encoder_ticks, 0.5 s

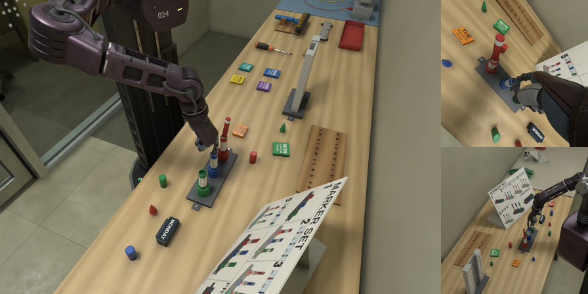R joints 93 48 -119 104 80 -55 28, 448 -180 142, -37 -24 -90, 76 47 -44, 0, tips 28 66 80, 24 92 102, 5 34 54, -8 31 50, -18 31 46. Torso joints 731. Base. Camera 872 -503 695, -49 48 -73, 68 73 2
3109,2594,698,3236,2954,1426,2365,0,28,66,80,24,92,102,5,34,54,-8,31,50,-18,31,46,731,0,0,2048

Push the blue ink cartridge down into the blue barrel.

3075,2580,691,3211,2936,1444,2367,0,28,66,80,26,91,101,4,33,55,-8,31,50,-19,31,46,731,0,0,2048
